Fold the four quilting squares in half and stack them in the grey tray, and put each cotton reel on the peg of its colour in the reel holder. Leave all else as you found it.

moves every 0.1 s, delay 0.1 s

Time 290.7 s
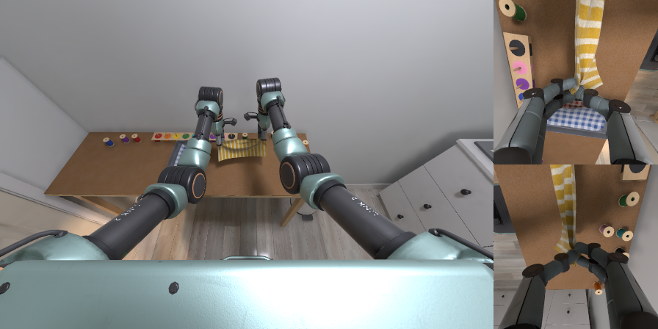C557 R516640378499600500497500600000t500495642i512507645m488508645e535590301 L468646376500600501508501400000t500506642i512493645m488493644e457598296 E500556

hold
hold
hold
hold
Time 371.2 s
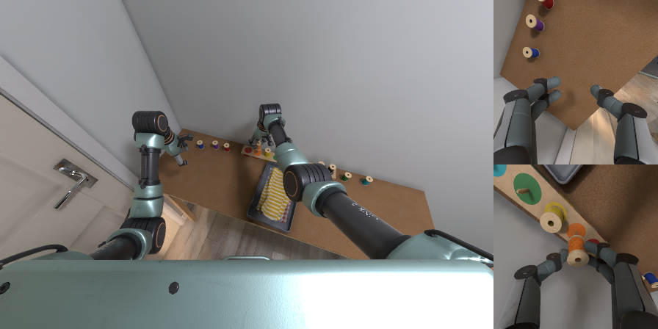C557 R514661387489597520412500452021t500482645i512520646m488520647e538596298 L433641352506597522526520406044t500531646i512470646m488470647e428622269 E500556

R501503499
R501504499
R501504498
R500503498
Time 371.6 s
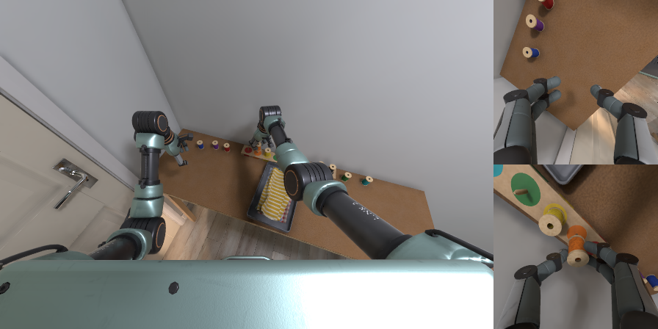C557 R514663387489597520412500452021t500482645i512520646m488520647e538596298 L433641352506597522526520406044t500531646i512470646m488470647e428622269 E500556

R500504498
R501504499
R501504499
R501503498
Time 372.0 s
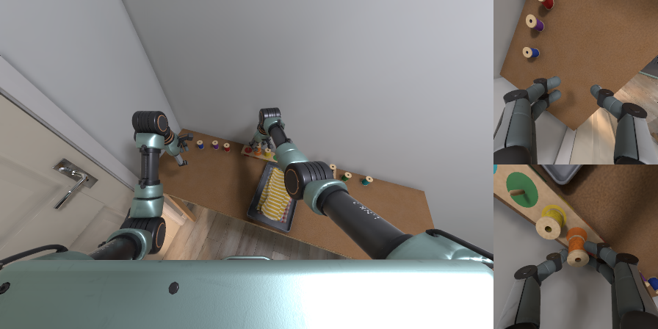C557 R514665387489597520412500452021t500482645i512520646m488520647e539595299 L433641352506597522526520406044t500531646i512470646m488470647e428622269 E500556

R501503498
R500504498
R500503498
R501504498
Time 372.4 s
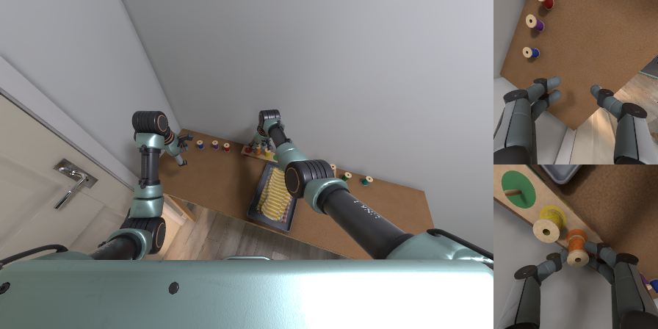C557 R514668387489597520412500452021t500482645i512520646m488520647e539594300 L433641352506597522526520406044t500531646i512470646m488470647e428622269 E500556

R501504498
R501504498
R501503498
hold
